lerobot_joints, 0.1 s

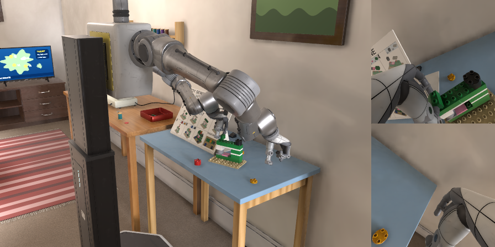R joints 6 80 -51 114 13 -35 74, 491 -461 112, 0 0 -100, 100 0 0, 28, tips 15 20 122, 17 81 123, 7 47 80, -11 43 71. L joints 61 8 -95 99 30 -103 133, 495 -109 115, 0 0 -100, -91 -40 0, 14, tips 16 -29 122, 18 -70 123, 7 -48 67, -11 -47 60. Torso joints 816. Base. Camera -512 -1299 687, 53 79 -31, 83 -56 -1
{"right_j1.pos": 6.4, "right_j2.pos": 79.7, "right_j3.pos": -51.0, "right_j4.pos": 114.0, "right_j5.pos": 13.1, "right_j6.pos": -34.7, "right_j7.pos": 73.8, "right_grip.pos": 27, "right_thumb_x.pos": 14.6, "right_thumb_y.pos": 19.6, "right_thumb_z.pos": 121.7, "right_index_x.pos": 16.6, "right_index_y.pos": 81.1, "right_index_z.pos": 123.0, "right_middle_x.pos": 7.0, "right_middle_y.pos": 46.9, "right_middle_z.pos": 80.1, "right_ring_x.pos": -10.6, "right_ring_y.pos": 43.4, "right_ring_z.pos": 71.2, "left_j1.pos": 61.5, "left_j2.pos": 7.7, "left_j3.pos": -95.4, "left_j4.pos": 99.0, "left_j5.pos": 29.8, "left_j6.pos": -103.3, "left_j7.pos": 132.9, "left_grip.pos": 14, "left_thumb_x.pos": 16.2, "left_thumb_y.pos": -29.1, "left_thumb_z.pos": 121.7, "left_index_x.pos": 18.2, "left_index_y.pos": -70.4, "left_index_z.pos": 123.1, "left_middle_x.pos": 7.0, "left_middle_y.pos": -48.4, "left_middle_z.pos": 67.4, "left_ring_x.pos": -10.8, "left_ring_y.pos": -46.5, "left_ring_z.pos": 60.4, "t1.pos": 815.8, "forward.pos": 0.0, "left.pos": 0.0, "turn_left.pos": 0.0}

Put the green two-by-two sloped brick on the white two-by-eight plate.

{"right_j1.pos": 6.5, "right_j2.pos": 79.7, "right_j3.pos": -51.0, "right_j4.pos": 114.0, "right_j5.pos": 13.2, "right_j6.pos": -34.7, "right_j7.pos": 73.8, "right_grip.pos": 27, "right_thumb_x.pos": 14.7, "right_thumb_y.pos": 19.5, "right_thumb_z.pos": 121.7, "right_index_x.pos": 16.8, "right_index_y.pos": 80.9, "right_index_z.pos": 123.0, "right_middle_x.pos": 7.0, "right_middle_y.pos": 47.8, "right_middle_z.pos": 79.5, "right_ring_x.pos": -10.6, "right_ring_y.pos": 43.7, "right_ring_z.pos": 70.5, "left_j1.pos": 61.4, "left_j2.pos": 7.6, "left_j3.pos": -95.8, "left_j4.pos": 98.8, "left_j5.pos": 29.7, "left_j6.pos": -103.1, "left_j7.pos": 133.1, "left_grip.pos": 0, "left_thumb_x.pos": 17.2, "left_thumb_y.pos": -51.6, "left_thumb_z.pos": 113.7, "left_index_x.pos": 21.9, "left_index_y.pos": -48.4, "left_index_z.pos": 112.9, "left_middle_x.pos": 7.0, "left_middle_y.pos": -48.3, "left_middle_z.pos": 67.8, "left_ring_x.pos": -10.7, "left_ring_y.pos": -45.9, "left_ring_z.pos": 60.7, "t1.pos": 815.6, "forward.pos": 0.1, "left.pos": 0.0, "turn_left.pos": 0.0}
